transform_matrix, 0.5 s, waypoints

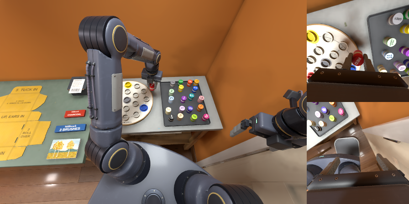R 261 -229 313, 0 0 -100, 0 -100 0, 110. L 499 222 106, 0 0 -100, 12 -99 0, 31. Base. Head 22 58. Camera 36 26 729, 49 20 -85, 38 -93 0
right matrix: 1.000 0.000 -0.003 0.261 0.000 -1.000 0.002 -0.229 -0.003 -0.002 -1.000 0.313; gripper: 0.110
left matrix: 0.993 0.121 0.002 0.499 0.121 -0.993 -0.004 0.222 0.001 0.004 -1.000 0.106; gripper: 0.031
base: 0.000 0.000 0.000
head: 0.386 1.015

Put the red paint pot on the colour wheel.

right matrix: 1.000 0.000 -0.001 0.261 0.000 -1.000 0.001 -0.228 -0.001 -0.001 -1.000 0.314
left matrix: 0.949 0.316 -0.002 0.360 0.316 -0.949 -0.003 0.359 -0.002 0.002 -1.000 0.106; gripper: 0.021
head: 0.385 1.014
